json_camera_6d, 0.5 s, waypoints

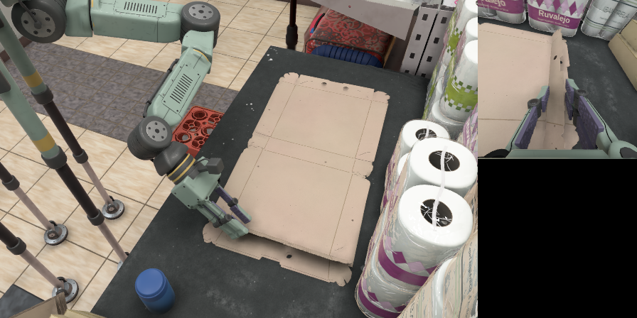R 0 130 794, 70 69 20, -38 59 -71, 28. Camera 735, -6 -63 -77
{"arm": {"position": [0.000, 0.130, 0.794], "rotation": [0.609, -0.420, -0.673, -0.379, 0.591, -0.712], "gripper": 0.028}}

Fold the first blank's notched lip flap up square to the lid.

{"arm": {"position": [-0.002, 0.134, 0.788], "rotation": [0.513, -0.221, -0.830, -0.359, 0.822, -0.441], "gripper": 0.000}}
